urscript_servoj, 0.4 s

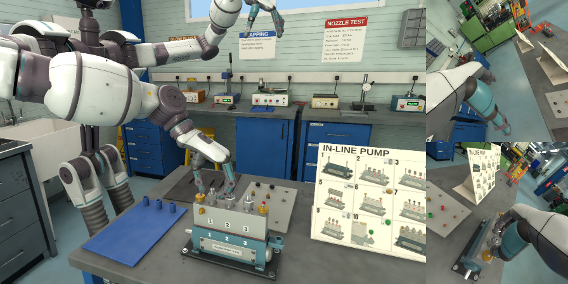R joints 107 60 -115 119 46 -58 74, 638 -252 204, -1 -3 -100, 100 2 -1, 33, tips 21 31 153, 34 85 155, 8 84 154. L joints 106 61 -58 106 71 -105 52, 637 370 631, -1 0 -100, -96 -27 1, 119, tips 21 14 152, 30 -130 154, 6 -130 154. Torso joints 557. Base. Camera 873 -817 540, -36 88 -32, 93 37 -3
servoj([1.8643, 1.0503, -2.0115, 2.0791, 0.8077, -1.0057, 1.2928]) # right
rq_move(185) # right
set_thumb([0.021, 0.031, 0.153]) # right
set_index([0.034, 0.085, 0.155]) # right
set_middle([0.008, 0.084, 0.154]) # right
servoj([1.8443, 1.0675, -1.0173, 1.8549, 1.2366, -1.8318, 0.9000]) # left
rq_move(0) # left
set_thumb([0.021, 0.014, 0.152]) # left
set_index([0.030, -0.130, 0.154]) # left
set_middle([0.006, -0.130, 0.154]) # left
set_torso([0.557])
set_base([0.000, 0.000, 0.0000])

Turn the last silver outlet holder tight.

servoj([1.9649, 1.0809, -2.1452, 1.9826, 1.1683, -0.6041, 0.5681]) # right
rq_move(182) # right
set_middle([0.009, 0.086, 0.154]) # right
servoj([1.8364, 1.0653, -1.0230, 1.8493, 1.2330, -1.8265, 0.8976]) # left
set_torso([0.559])
set_base([0.000, 0.000, 0.0005])
